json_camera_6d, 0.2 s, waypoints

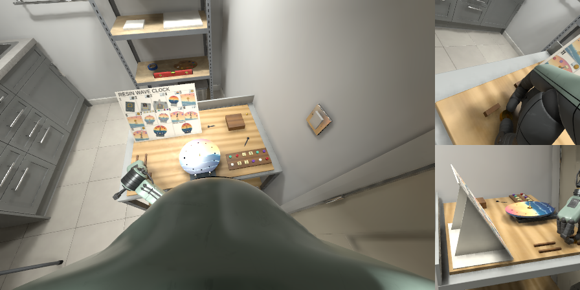R -406 179 804, 0 53 85, -61 -67 42, 6, tips 22 37 128, 24 72 130, 8 53 83, -13 49 74. Base. Camera 789, 0 -53 -85
{"arm": {"position": [-0.406, 0.179, 0.804], "rotation": [-0.793, 0.518, -0.321, -0.609, -0.674, 0.418], "gripper": 0.006, "thumb": [0.022, 0.037, 0.128], "index": [0.024, 0.072, 0.130], "middle": [0.008, 0.053, 0.083], "ring": [-0.013, 0.049, 0.074]}, "base": [0.000, 0.000, 0.000]}

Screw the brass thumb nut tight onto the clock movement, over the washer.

{"arm": {"position": [-0.402, 0.155, 0.770], "rotation": [-0.793, 0.518, -0.321, -0.609, -0.674, 0.418], "gripper": 0.000, "thumb": [0.022, 0.042, 0.127], "index": [0.024, 0.067, 0.128], "middle": [0.008, 0.053, 0.080], "ring": [-0.013, 0.051, 0.071]}, "base": [0.000, 0.000, 0.000]}
